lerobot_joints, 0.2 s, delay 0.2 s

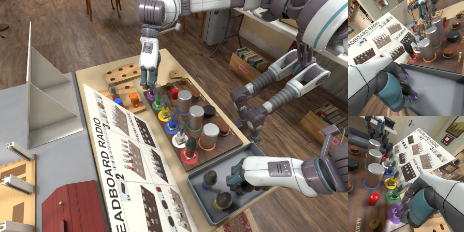R joints 115 27 -70 91 78 -68 2, 821 59 101, 2 -2 -100, 52 85 0, 28, tips 22 32 153, 30 82 154, 5 81 154. L joints 54 82 -10 102 95 -65 -19, 674 541 81, 0 0 -100, -86 51 1, 30, tips 22 -32 153, 29 -83 154, 6 -82 154. Torso joints 282. Camera 921 612 562, -21 -59 -78, -95 33 1
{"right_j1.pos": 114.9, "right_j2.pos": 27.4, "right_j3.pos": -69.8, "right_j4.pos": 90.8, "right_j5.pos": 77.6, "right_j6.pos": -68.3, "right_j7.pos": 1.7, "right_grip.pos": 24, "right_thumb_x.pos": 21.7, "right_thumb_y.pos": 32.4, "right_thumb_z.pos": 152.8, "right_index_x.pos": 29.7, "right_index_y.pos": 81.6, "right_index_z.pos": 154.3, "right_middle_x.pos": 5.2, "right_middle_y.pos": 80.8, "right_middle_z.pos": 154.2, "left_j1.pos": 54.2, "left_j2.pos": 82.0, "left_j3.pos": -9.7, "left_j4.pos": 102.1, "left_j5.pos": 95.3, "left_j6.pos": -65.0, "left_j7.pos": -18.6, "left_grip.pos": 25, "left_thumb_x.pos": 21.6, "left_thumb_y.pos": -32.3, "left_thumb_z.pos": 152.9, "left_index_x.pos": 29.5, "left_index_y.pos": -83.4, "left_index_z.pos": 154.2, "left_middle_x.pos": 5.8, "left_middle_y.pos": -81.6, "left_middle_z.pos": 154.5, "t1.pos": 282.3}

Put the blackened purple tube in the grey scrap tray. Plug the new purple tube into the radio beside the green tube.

{"right_j1.pos": 114.8, "right_j2.pos": 27.4, "right_j3.pos": -69.9, "right_j4.pos": 90.8, "right_j5.pos": 77.6, "right_j6.pos": -68.2, "right_j7.pos": 1.5, "right_grip.pos": 26, "right_thumb_x.pos": 21.7, "right_thumb_y.pos": 31.3, "right_thumb_z.pos": 152.8, "right_index_x.pos": 29.8, "right_index_y.pos": 82.6, "right_index_z.pos": 154.3, "right_middle_x.pos": 5.2, "right_middle_y.pos": 81.9, "right_middle_z.pos": 154.2, "left_j1.pos": 54.1, "left_j2.pos": 81.9, "left_j3.pos": -9.7, "left_j4.pos": 102.0, "left_j5.pos": 95.3, "left_j6.pos": -64.9, "left_j7.pos": -18.6, "left_grip.pos": 27, "left_thumb_x.pos": 21.6, "left_thumb_y.pos": -31.2, "left_thumb_z.pos": 153.0, "left_index_x.pos": 29.5, "left_index_y.pos": -84.5, "left_index_z.pos": 154.2, "left_middle_x.pos": 5.7, "left_middle_y.pos": -82.6, "left_middle_z.pos": 154.5, "t1.pos": 282.2}
